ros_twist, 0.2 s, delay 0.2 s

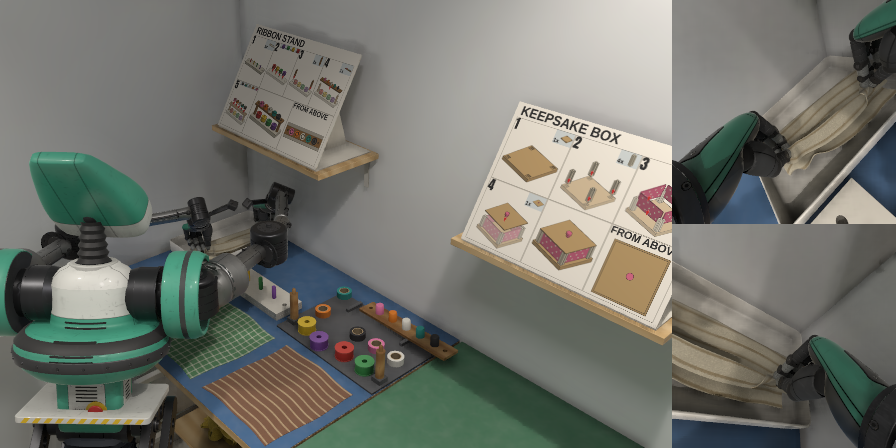R 790 -288 42, 11 8 -99, 87 47 13, 0, tips 14 42 124, 22 49 125, 4 51 125, -12 47 122, -27 49 109. L 666 -139 48, 12 -11 -99, -91 -41 -7, 0, tips 16 -47 121, 18 -58 126, 4 -50 124, -12 -48 122, -27 -50 110. Base. Camera -1272 -533 1165, 88 0 -47, 1 -100 1

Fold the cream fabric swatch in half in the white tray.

right_twist: {linear: {x: -0.001, y: 0.002, z: -0.023}, angular: {x: 0.00, y: 0.02, z: 0.03}}
right_gripper: {position: 0.000}
right_thumb: {thumb_x: 0.000, thumb_y: 0.000, thumb_z: 0.000}
right_index: {index_x: 0.000, index_y: 0.000, index_z: 0.000}
right_middle: {middle_x: 0.000, middle_y: 0.000, middle_z: 0.000}
right_ring: {ring_x: 0.000, ring_y: 0.000, ring_z: 0.000}
right_little: {little_x: 0.000, little_y: 0.000, little_z: 0.000}
left_twist: {linear: {x: 0.005, y: 0.005, z: -0.031}, angular: {x: 0.04, y: 0.04, z: 0.00}}
left_gripper: {position: 0.000}
left_thumb: {thumb_x: 0.000, thumb_y: 0.000, thumb_z: 0.000}
left_index: {index_x: 0.000, index_y: 0.000, index_z: 0.000}
left_middle: {middle_x: 0.000, middle_y: 0.000, middle_z: 0.000}
left_ring: {ring_x: 0.000, ring_y: 0.000, ring_z: 0.000}
left_little: {little_x: 0.000, little_y: 0.000, little_z: 0.000}
cmd_vel: {linear: {x: 0.000, y: 0.000}, angular: {z: 0.00}}
